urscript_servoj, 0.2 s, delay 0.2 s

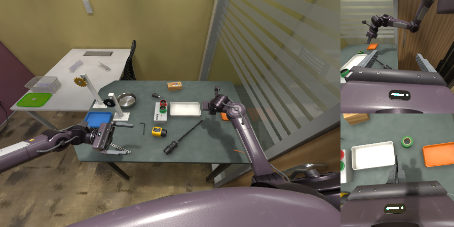R joints 6 24 3 98 -37 -66 -125, 580 -344 155, 55 -15 -82, -26 -97 0, 5. L joints 72 63 -109 96 -9 66 -139, 406 112 263, -24 -97 -8, -97 24 -9, 110. Torso joints 944. Base. Head -11 52. Camera 128 -16 748, 61 -12 -79, -20 -98 0
servoj([0.1076, 0.4166, 0.0557, 1.7111, -0.6386, -1.1499, -2.1866]) # right
rq_move(244) # right
servoj([1.2549, 1.0987, -1.8946, 1.6776, -0.1491, 1.1573, -2.4261]) # left
rq_move(0) # left
set_torso([0.944])
set_base([0.000, 0.000, 0.0000])
set_head([-0.2001, 0.9021])

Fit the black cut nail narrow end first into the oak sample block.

servoj([0.1031, 0.4162, 0.0574, 1.7178, -0.6396, -1.1522, -2.1851]) # right
rq_move(255) # right
servoj([1.2565, 1.1031, -1.8966, 1.6830, -0.1499, 1.1564, -2.4288]) # left
set_base([0.086, -0.011, 0.1671])
set_head([-0.2021, 0.9014])
